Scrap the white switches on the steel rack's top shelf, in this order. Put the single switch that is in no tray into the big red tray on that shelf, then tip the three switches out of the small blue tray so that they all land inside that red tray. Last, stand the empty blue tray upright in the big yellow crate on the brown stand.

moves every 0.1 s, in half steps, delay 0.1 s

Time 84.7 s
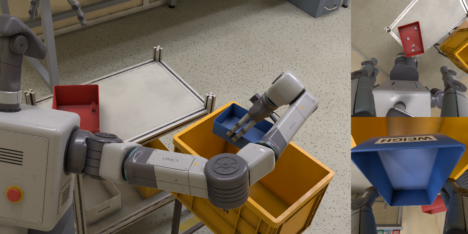C543 R575761523466590526439500421115t500433646i512565647m488565648e547716426 L430688548500600500599500484126t500575645i512426647m488426647e347674537

R496530499
R498542500
R498556500
R496566499e507516507
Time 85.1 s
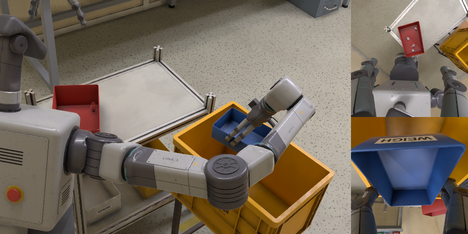C543 R575768523466590526439500421115t500433646i512565647m488565648e547716426 L430688548500600500599500484126t500575645i512426647m488426647e347674537

R494570499e507518507
R494568499502500500500
R493570497
R495572497
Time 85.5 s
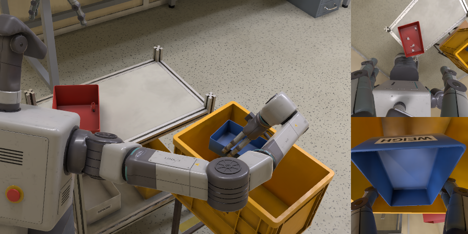C543 R574783524466590526439500421115t500433646i512565647m488565648e547719426 L430688547500600500599500484126t500575645i512426647m488426647e347673537

R497574496
R499570496
R499570496
R500568498
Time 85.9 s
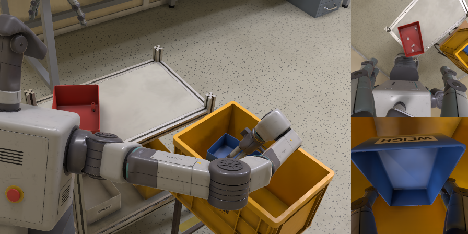C543 R574799523466590526439500421115t500433646i512565647m488565648e548720428 L430688548500600500599500484126t500575645i512426647m488426647e347673537

R500568498
R497566496
R499558496
R501548496e510528521
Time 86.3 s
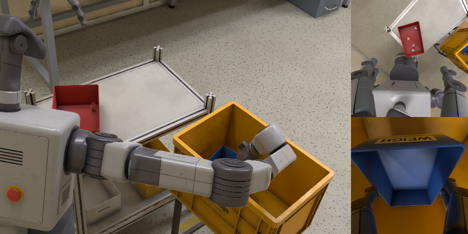C543 R574814523466590526439500421115t500433646i512565647m488565648e550723431 L430688548500600500599500484126t500575645i512426647m488426647e347673537

R501536496
R500526498
R500510498
hold
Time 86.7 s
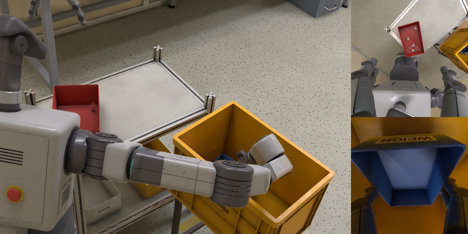C543 R574824523466590526439500421115t500433646i512565647m488565648e551727434 L430688548500600500599500484126t500575645i512426647m488426647e347674537

hold
hold
hold
R500500500
R500504502
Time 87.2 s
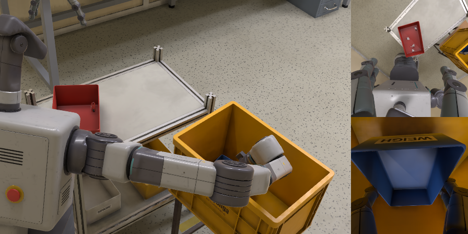C543 R575825523466590526439500421115t500433646i512565647m488565648e552727434 L430688548500600500599500484126t500575645i512426647m488426647e347673537

R500508502
R498510502
R500508500
R500506500
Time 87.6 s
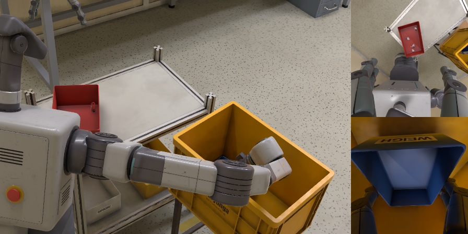C543 R575827523466590526439500421115t500433646i512565647m488565648e552728435 L430688548500600500599500484126t500575645i512426647m488426647e347674537

R500506500
R498508500
R498506500
R498504498
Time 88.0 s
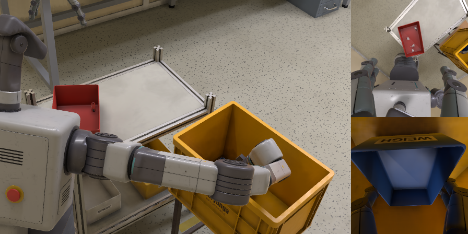C543 R575830524466590526439500421115t500433646i512565647m488565648e552729436 L430688548500600500599500484126t500575645i512426647m488426647e347673537

R500502498
R500502498
R498500498
R498500498
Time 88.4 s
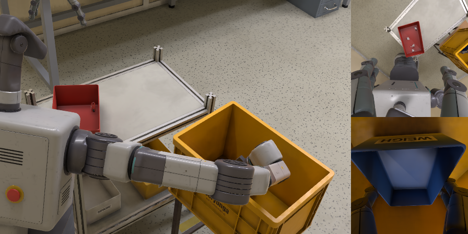C543 R575831524466590526439500421115t500433646i512565647m488565648e553730437 L430688548500600500599500484126t500575645i512426647m488426647e347673537

hold
R498498498
R498500498
R498500498
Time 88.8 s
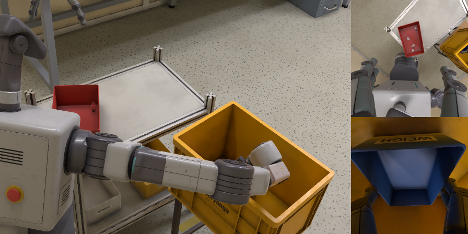C543 R575832524466590526439500421115t500433646i512565647m488565648e553730437 L430688548500600500599500484126t500575645i512426647m488426647e347673537

R500500500
R500500500
R498500498
R498500498
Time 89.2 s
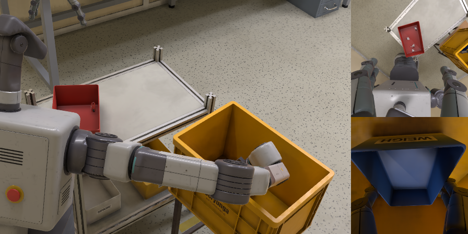C543 R575833524466590526439500421115t500433646i512565647m488565648e553730438 L430688548500600500599500484126t500575645i512426647m488426647e347673537

R500500498
hold
R500502498
R500496498
hold
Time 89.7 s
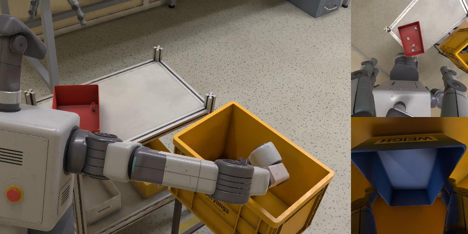C543 R575833524466590526439500421115t500433646i512565647m488565648e553730438 L430688548500600500599500484126t500575645i512426647m488426647e347673537

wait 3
Rt500519503i500478503m500484502
Rt500511502i500488502m500491501
Rt500501500i500499500m500499500
Rt500499500i500501500m500501500
Ri500502500m500502500
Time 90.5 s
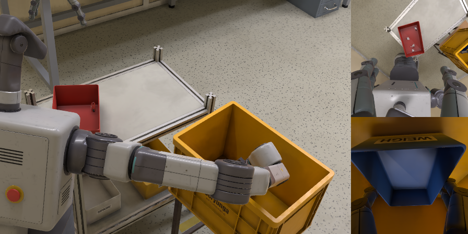C543 R575833524466590526439500421118t500431645i512566647m488566647e553730438 L430688548500600500599500484126t500575645i512426647m488426647e347674537

Rt500499501i500502501m500502501
Rt500498501i500502501m500502501
Rt500495500i500506500m500504500
Rt500495500i500506500m500504500
Rm500504499
Rt500499500i500501500
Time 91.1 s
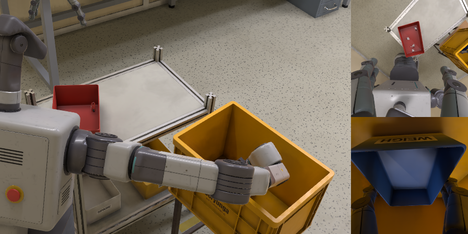C543 R575833524466590526439500421126t500424645i512575647m488572647e553730438 L430688548500600500599500484126t500575645i512426647m488426647e347673537

Rt500501500i500499500
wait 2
R498486500
R498474500
R498456498
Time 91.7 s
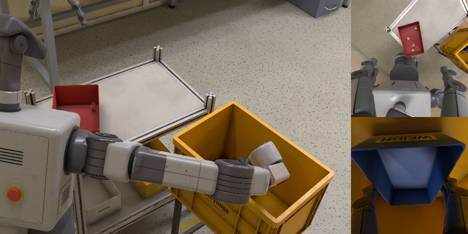C543 R575832524466590526439500421126t500425645i512574647m488574647e553730438 L430688548500600500599500484126t500575645i512426647m488426647e347674537

R497444496
R499426496
R499416496
R497410496
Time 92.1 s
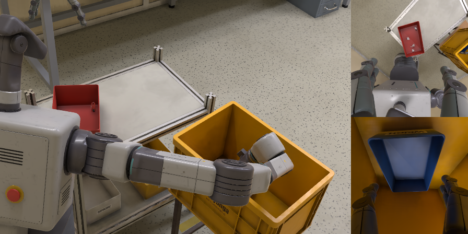C543 R575820523466590526439500421126t500425645i512574647m488574647e551726434 L430688548500600500599500484126t500575645i512426647m488426647e347673537

R495414495
R495414495e493490485
R495416497e494494487
R493414497e494490489
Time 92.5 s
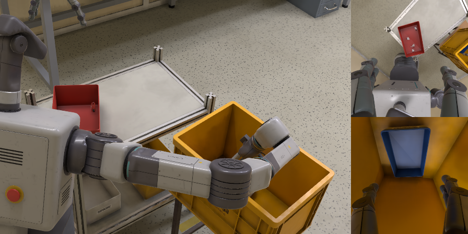C543 R574802523466590526439500421126t500425645i512574647m488574647e549721428 L430688548500600500599500484126t500575645i512426647m488426647e347674537

R493416495e497490492
R493414497
R494414499
R490416500
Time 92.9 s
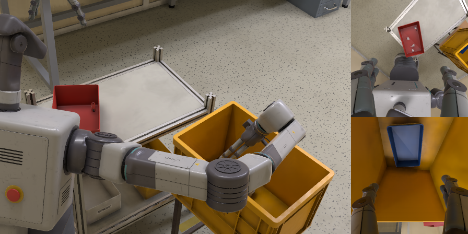C543 R574785522466590527439501421126t500425645i512574647m488574647e547718425 L430688547500600500599500484126t500575645i512426647m488426647e347673537

R488412500
R487414496
R487414496e501500506
R485414495
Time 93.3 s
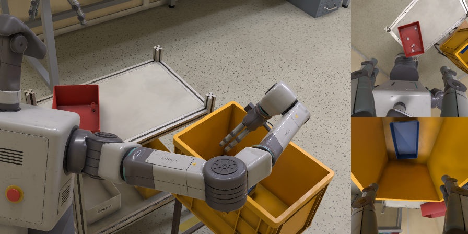C543 R572768522466590526439500421126t500425645i512574647m488574647e545715423 L430688548500600500599500484126t500575645i512426647m488426647e347673537

R485420495
R487426496
R489436498
R492450499
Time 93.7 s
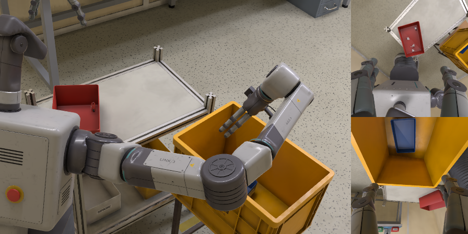C543 R569752522466590526439500421126t500425645i512574647m488574647e545714423 L430688548500600500599500484126t500575645i512426647m488426647e347674537

R494466499
R496482499
R496492499500498500500
hold
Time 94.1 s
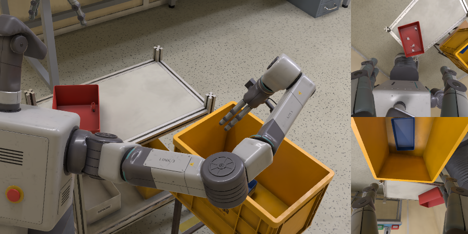C543 R568747522466590526439500421126t500425645i512574647m488574647e545713424 L430688548500600500599500484126t500575645i512426647m488426647e347674537

hold
hold
hold
hold
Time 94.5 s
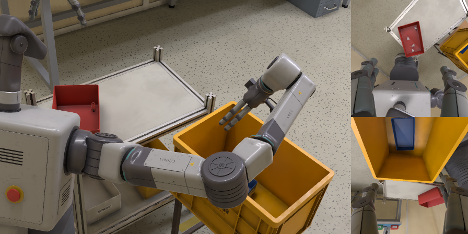C543 R568747522466590526440500420126t500425645i512574647m488574647e545713424 L430688548500600500599500484126t500575645i512426647m488426647e347674537

hold
hold
hold
hold
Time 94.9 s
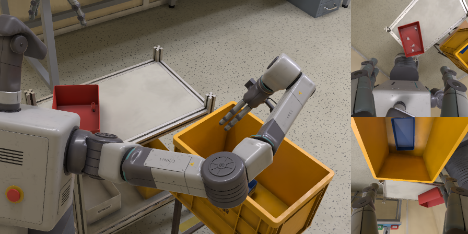C543 R568747522466590526440500420126t500425645i512574647m488574647e545713424 L430688548500600500599500484126t500575645i512426647m488426647e347674537

done
